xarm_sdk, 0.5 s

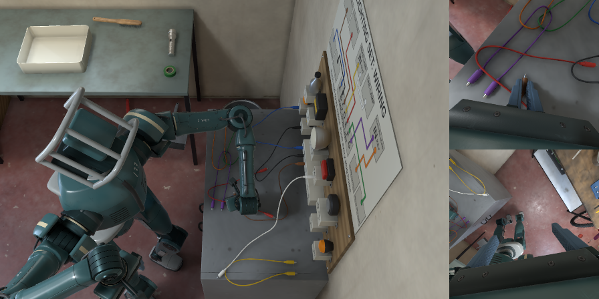R 322 -252 1339, 0 0 -100, 0 -100 0, 110. L 362 275 916, -41 39 -82, 70 72 0, 11. Base. Camera 671 -365 2421, -26 46 -85, 88 47 -1
right.set_servo_cartesian([322.2, -251.9, 1339.4, -179.9, 0.0, 0.0])
right.set_gripper_position(850)
left.set_servo_cartesian([362.5, 275.4, 915.9, -179.9, -34.5, 135.9])
left.set_gripper_position(84)
base.move(0.0, 0.0, 0.0)

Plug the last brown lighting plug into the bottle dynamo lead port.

right.set_servo_cartesian([322.4, -251.6, 1339.5, -180.0, 0.0, 0.0])
left.set_servo_cartesian([367.7, 272.8, 989.9, -179.6, -34.4, 162.6])
left.set_gripper_position(0)
base.move(0.1, 0.1, 0.0)
